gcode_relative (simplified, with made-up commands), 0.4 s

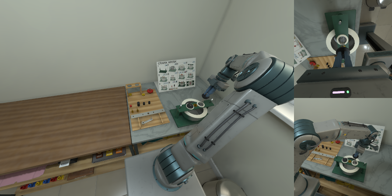R 368 -382 239, 1 30 -95, -100 3 0, 9. Base. Head -14 46. Camera 2 130 696, 68 -17 -72, -25 -97 0

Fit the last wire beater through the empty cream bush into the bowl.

G91 G1 X-0.6 Y-0.4 Z-54.0 A0.0 B0.0 C0.0 S0.0
